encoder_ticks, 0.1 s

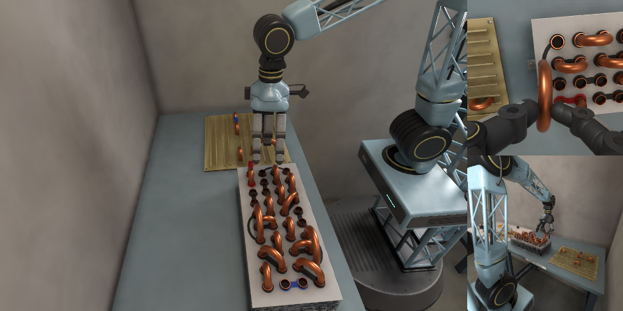R joints 2 3 7 110 3 66 -79, 573 58 203, 2 6 -100, 12 99 6, 9, tips 0 -18 175, 30 98 175, 0 15 177, -30 97 176. Torso joints 287. Base. Camera 684 685 694, -1 -75 -66, -100 6 -5
2071,2077,2127,3299,2085,2797,1146,9,0,-18,175,30,98,175,0,15,177,-30,97,176,287,0,0,2048

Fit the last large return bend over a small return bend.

2055,2065,2144,3329,2088,2785,1099,0,0,-6,170,30,98,176,0,-4,169,-30,97,176,287,0,0,2048
